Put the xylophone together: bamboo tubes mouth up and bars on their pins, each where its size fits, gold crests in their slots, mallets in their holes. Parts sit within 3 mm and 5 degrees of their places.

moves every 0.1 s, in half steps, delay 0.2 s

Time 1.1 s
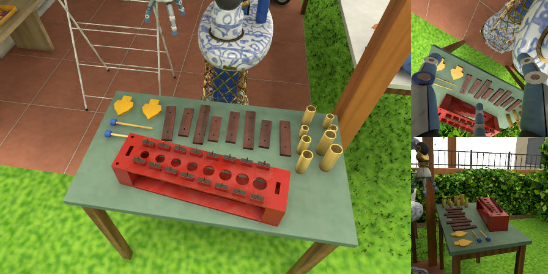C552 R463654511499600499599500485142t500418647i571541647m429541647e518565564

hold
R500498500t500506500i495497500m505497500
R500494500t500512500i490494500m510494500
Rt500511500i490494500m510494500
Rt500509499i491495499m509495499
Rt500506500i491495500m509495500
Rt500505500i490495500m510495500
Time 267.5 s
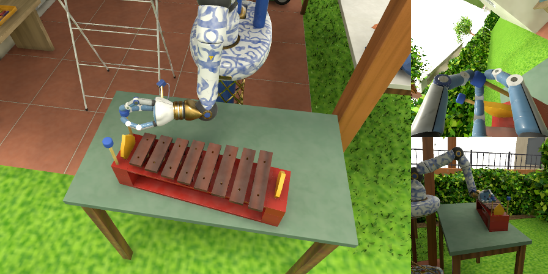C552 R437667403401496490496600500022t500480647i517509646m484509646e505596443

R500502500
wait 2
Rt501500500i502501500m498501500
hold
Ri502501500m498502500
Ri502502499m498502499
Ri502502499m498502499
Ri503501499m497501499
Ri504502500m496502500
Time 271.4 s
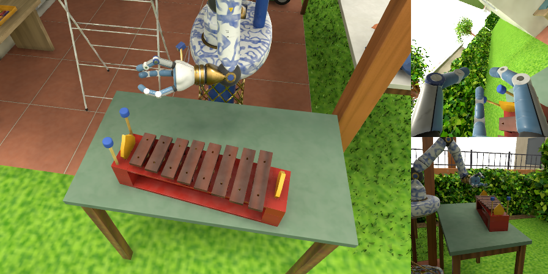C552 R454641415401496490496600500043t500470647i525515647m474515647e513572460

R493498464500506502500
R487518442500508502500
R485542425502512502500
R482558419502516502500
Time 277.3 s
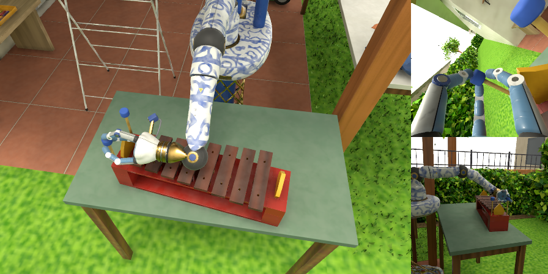C552 R430668376402499519499600499028t500478648i520511647m481510646e502628434

Ri502501499
Rm498501499
Ri502501500m497502500
Rt500501500i503502501m497502501
Ri504502501m496502501
hold
Rt500497499i499500500m500500501
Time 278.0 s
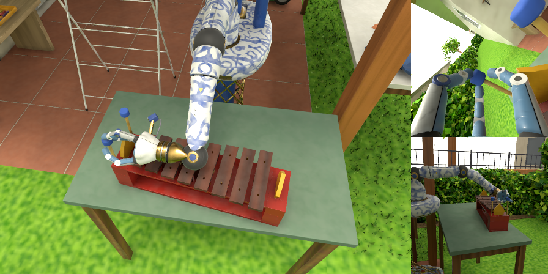C552 R430668376402499519499600499033t500477648i523513647m478512646e502628434

Rt500492498i501501500m498502500
Rt500491498m498502500
Rt500495499
R502498500t500499500
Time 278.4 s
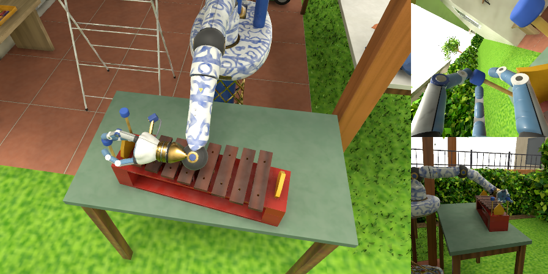C552 R430668376402499519499600499039t500472647i524514647m476514647e502628434

R509500498
R519498496t500501501
R536494493
R551486492
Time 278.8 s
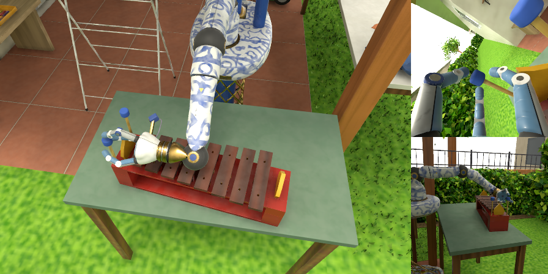C552 R432668376402499519499600499044t500470646i525515647m474515646e504628434

R549460492
R538436492
R532424494e511452506
R530422494e509454508
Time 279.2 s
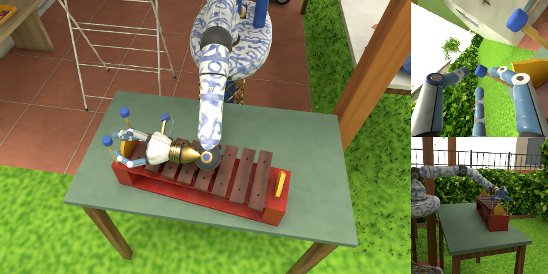C552 R441661374402499519499600499043t500470647i525515647m474515646e509622434

R526428495
R521438496
R515456499
R508474500
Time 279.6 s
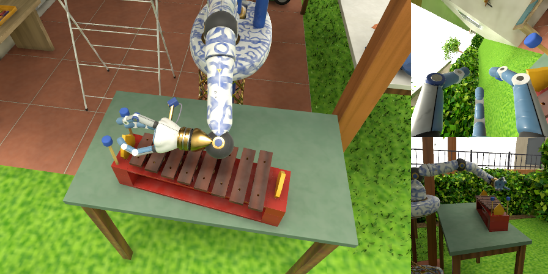C552 R448645373402500519500600499043t500470647i525515647m474515646e511613436

R504488499
hold
R500500500
hold
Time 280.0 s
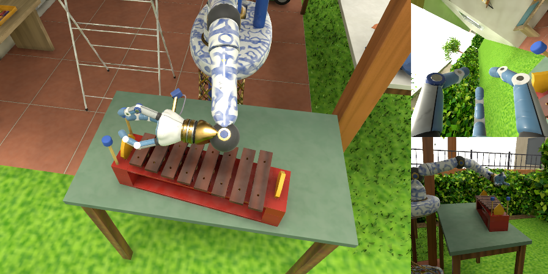C552 R449640372402500519499600499043t500470647i525515647m474515646e512611436

hold
R496496501
R492498500500500498500
R485528501
R481562502500500498500
R477586501501500496500
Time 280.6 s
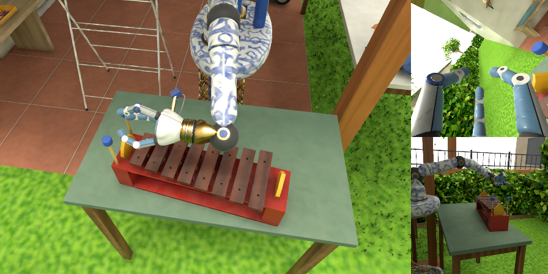C552 R448641372402500519500600499043t500470647i525515647m474515646e511612436

R475594503501500494500
R468586506501500494500
R462568506501500494500
R464540507
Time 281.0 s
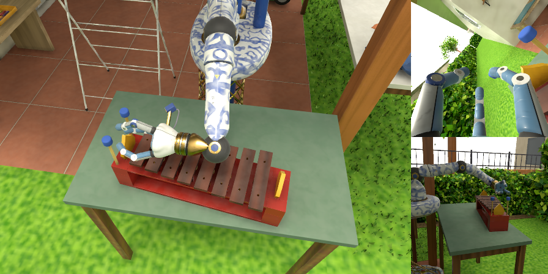C552 R443660373402503519503600500043t500470647i525515647m474515646e508624434

R474514505
R485504503
hold
hold
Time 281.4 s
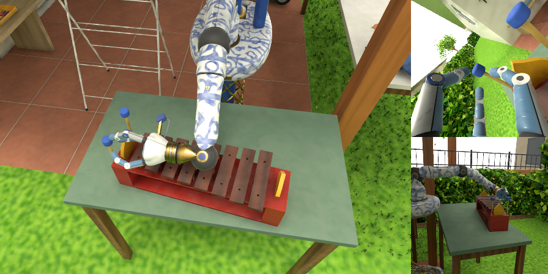C552 R436667374402505519505600501043t500470647i525515647m474515646e505627434

hold
hold
R498500502499500504500t500502500i499500500m501499500e491504502
R493500505499500506500t500505498i495497498m504497498
R482500507499500506500t500503500i498499500m502499500
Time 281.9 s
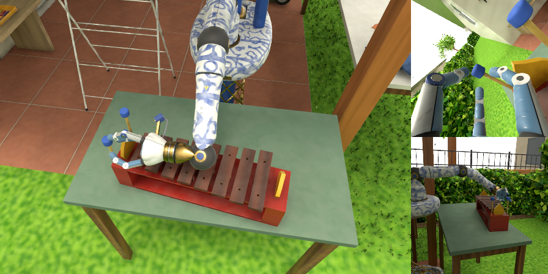C552 R436667374402504519505600501043t500470647i525515647m474515646e504627434

R474498509501500506500t500502500i498499500
R476500507t500504499i495497498m504498499
R483500505t500501500i499500500m500500501
Rt500504499i496498499m504498499
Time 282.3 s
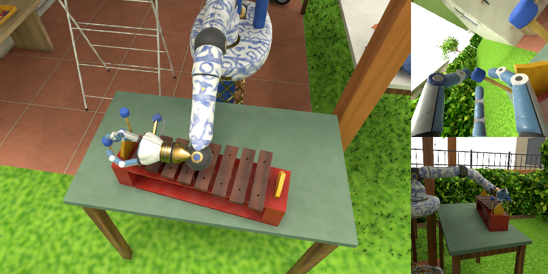C552 R431667376402500519500600501037t500474647i523513646m476514646e502628434

Rt500498501i502501501m500500501
R500500500
hold
Rt500503500i499499501m502499500
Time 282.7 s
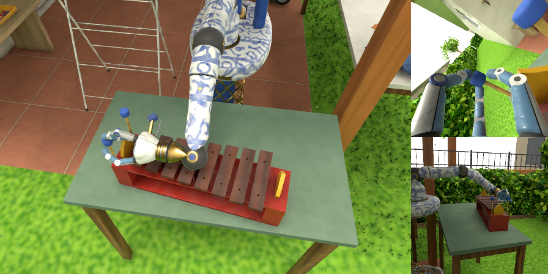C552 R430667376402500519500600501034t500475647i521512646m478513646e502628434

Rt500505500i497498501m504498500
Rt500505500i496498500
Rt500505500i495497500m504498500
Rt500500499i495497500m504497500
Ri495497500m504497500
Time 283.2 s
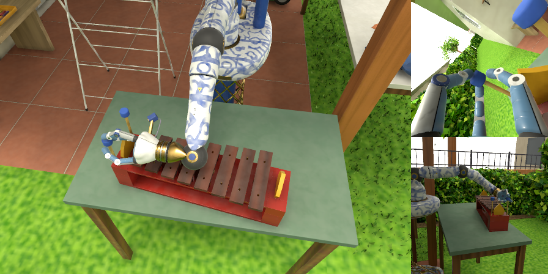C552 R430667376402500519500600501027t500479647i519511647m481511647e502628434

Rt500504499i497498499m502499499
Rt500508498i494497496m506497497
Rt500510497i492496495m508496495
Rt500508497i492495495
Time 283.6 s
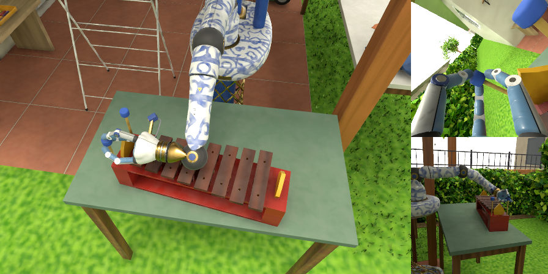C552 R430667376402500519500600501024t500479647i517509648m483510647e502628434

Rm508495496
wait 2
R500498500498500500500
R502498502
R502500502
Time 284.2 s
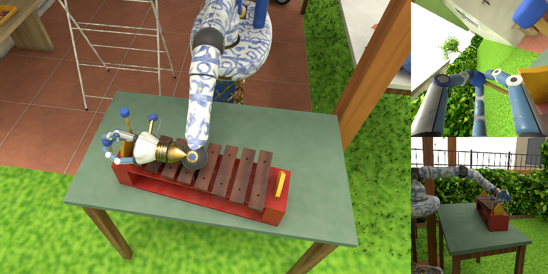C552 R430667376402500519500600500023t500480647i516510646m483510646e502628434

R500504500
hold
R500502500500500500500
hold
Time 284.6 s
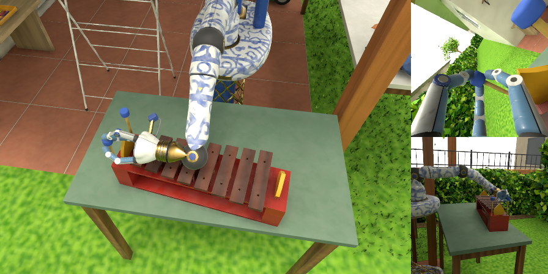C552 R430667376402500519500600500023t500480647i516509646m483510646e502628434

hold
hold
Rt500501500i502501500m498501500
Rt500501500
Rt500501500
Rt500501499i502501499m498501499
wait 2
Ri502501500m498501500
Ri503502500m497502500
hold
Ri503502500m497502500
Ri503502501m497502501
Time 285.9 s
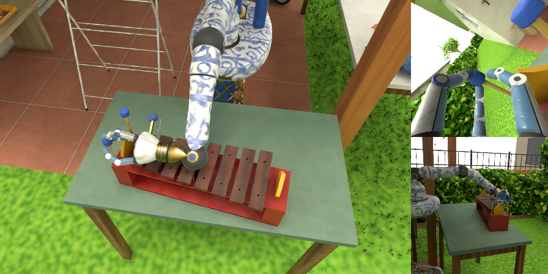C552 R430667376402500519500600500031t500478647i521512645m479512645e502628434

Ri504502501m496502501
Rt500494500i501501501m499500501
Rt500491499i502501500m499501500
Rt500491499
Rt500496500
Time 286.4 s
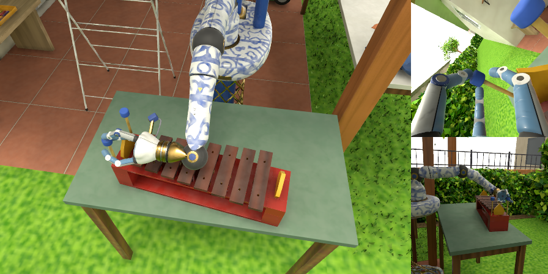C552 R430668376402500519500600500040t500473647i525514646m475514646e502628434

R502500500t500500501
R509500498t500501500
R519498496t500501500
R536494493
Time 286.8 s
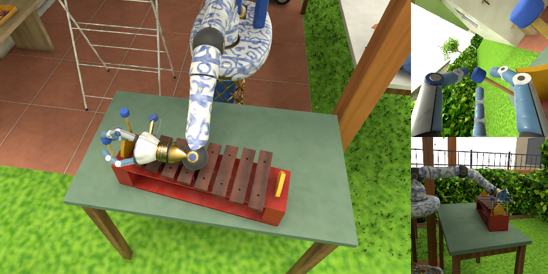C552 R431668376402500519500600500044t500470647i526515646m475515646e502628434

R549484492
R549460492
R540438492
R532424492
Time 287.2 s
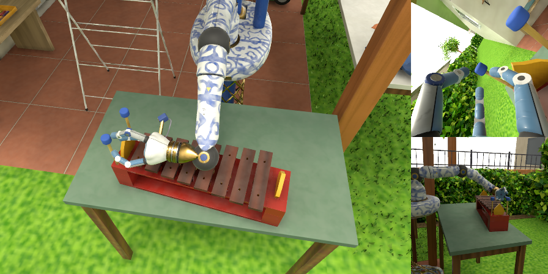C552 R440663374402500519500600500044t500470647i526515646m475515646e507625434

R530420494
R525428497
R521438496
R515456497
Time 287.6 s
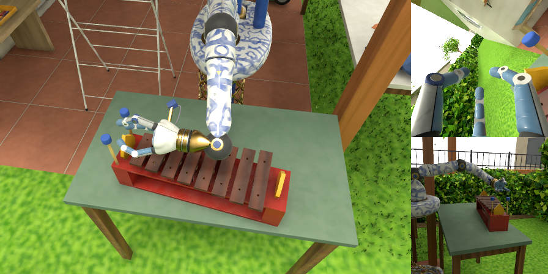C552 R447647373402500519500600500044t500470647i526515646m475515646e511614435

R509474498
R504488499
hold
hold
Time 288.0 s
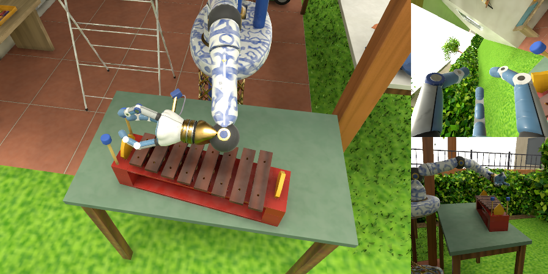C552 R449640372402500519500600500044t500470647i526515646m475515646e512611436

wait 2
R496496501
R491498502
R485528505498500498500e484506499
R480562506
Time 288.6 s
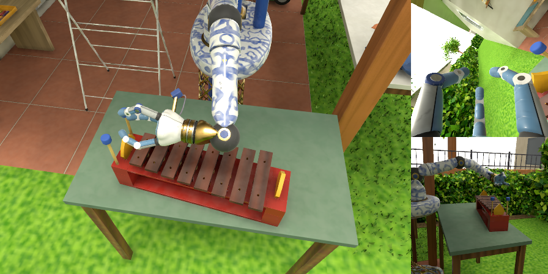C552 R449640372402500519500600500044t500470647i526515646m475515646e512611436

R476586507497500495500
R476594507495498495500
R467586510497498495500
R461568510499500496500
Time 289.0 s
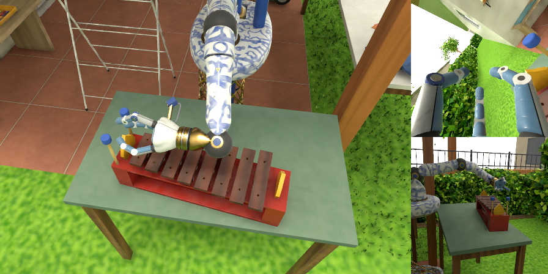C552 R444654374402503519502600498044t500470647i526515646m475515646e509619435

R466538507499500496500
R474514505
R485504505
hold
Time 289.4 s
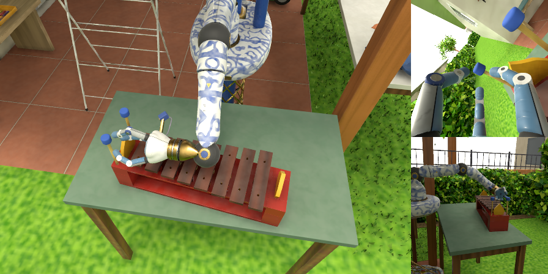C552 R437667375402505519505600496044t500470647i526515646m475515646e505624434

hold
hold
hold
R494498501t500504500i496498500m503498500
R487498503
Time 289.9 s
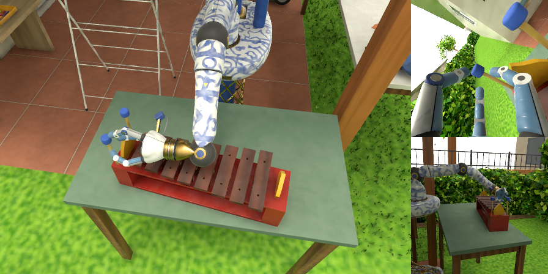C552 R436667376402506519505600496044t500470647i526515646m475515646e504623434

R476500505t500501500i499500500m500499500
R470500506500502502500t500504499i495497499m505497499
R474500507t500501500i499499500m501499500
R483502505t500503499i497498499m503499499
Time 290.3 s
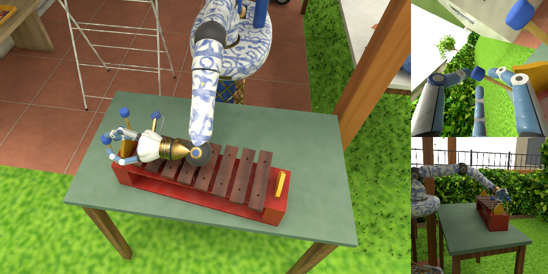C552 R431667377402505519504600496037t500473646i523513646m477513646e502624435

Rt500499501i501501501m499501501
R498500500
Ri501501501
hold
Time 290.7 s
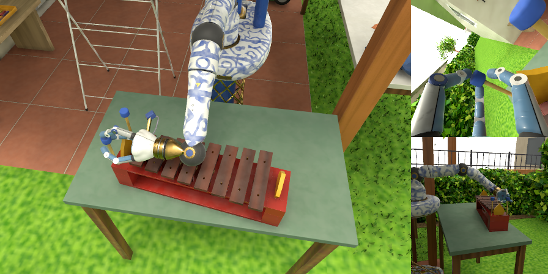C552 R429667377402505519504600496036t500474647i522513647m478513647e501624435

Rt500504500i498498500m502498500
Rt500506500i496497500m504497500
Rt500506500i496497500m504497500
Rt500506500i495498500m505498500
Rt500501499i495498500m505498500
Ri499500500m505498500
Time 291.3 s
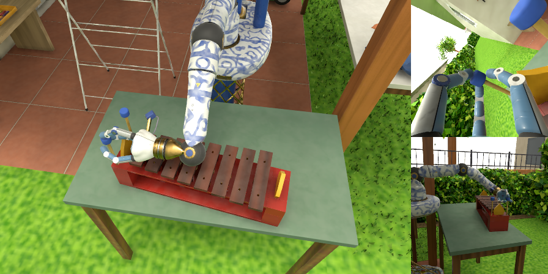C552 R429667377402505519504600496027t500479648i519511647m481511647e501624435

Rt500503498i498499499m501499499
Rt500508497i495497497m504497497
Rt500510497i491495496m506496496
Rt500508498i493495497m505497498
Ri494495497
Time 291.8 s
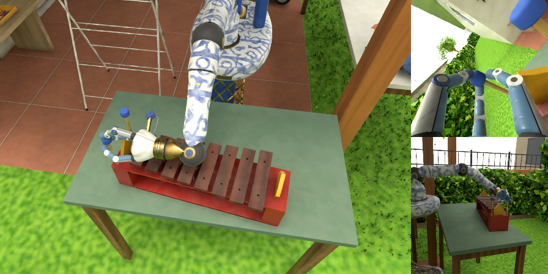C552 R429667377402505519504600496023t500480647i517510647m484509646e501624435

hold
Rt500508497i493495497m506496497
Ri492494496m507495496
Rt500509496
hold
